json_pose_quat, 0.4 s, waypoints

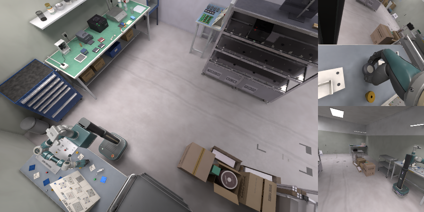R 274 82 888, 0 0 -100, -71 71 0, 42, tips 15 17 125, 24 73 126, 6 74 126, -10 41 58, -21 40 52. Base. Camera -127 846 2585, -36 -21 -91, -51 86 1
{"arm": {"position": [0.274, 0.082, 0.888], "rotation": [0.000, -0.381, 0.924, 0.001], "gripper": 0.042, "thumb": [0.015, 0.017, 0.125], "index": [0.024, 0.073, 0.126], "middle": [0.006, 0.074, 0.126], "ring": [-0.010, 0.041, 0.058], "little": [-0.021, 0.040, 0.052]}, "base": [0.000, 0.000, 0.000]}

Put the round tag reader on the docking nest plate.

{"arm": {"position": [0.288, 0.026, 0.953], "rotation": [-0.001, -0.381, 0.925, 0.001], "gripper": 0.027, "thumb": [0.016, 0.031, 0.122], "index": [0.023, 0.067, 0.125], "middle": [0.006, 0.067, 0.124], "ring": [-0.010, 0.042, 0.056], "little": [-0.021, 0.041, 0.052]}}
